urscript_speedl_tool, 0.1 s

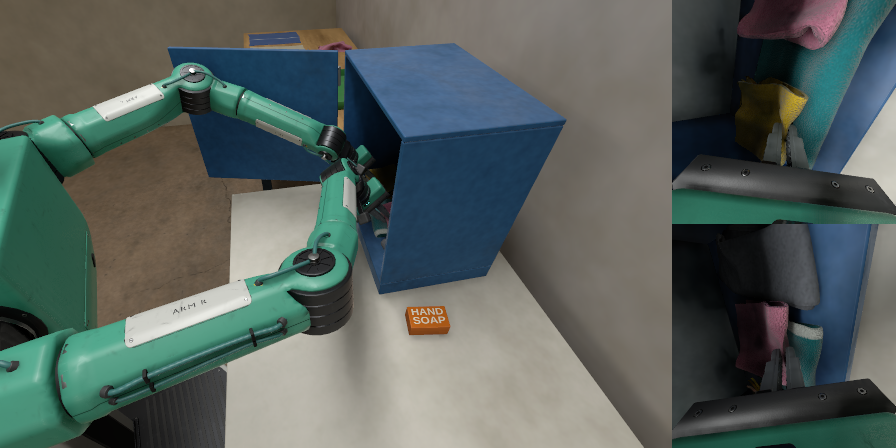R 136 629 677, 61 77 19, -73 64 -25, 6. L 115 631 833, 62 77 18, -73 64 -24, 7. Base. Camera 725, 0 70 72, 100 0 0

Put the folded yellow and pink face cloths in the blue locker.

speedl(in_tool([0.006, -0.006, -0.021, 0.00, 0.00, 0.00]), a=5) # right
rq_move(206) # right
speedl(in_tool([0.000, -0.007, -0.007, 0.00, 0.00, 0.00]), a=5) # left
rq_move(206) # left
set_base([0.000, 0.000, 0.00])
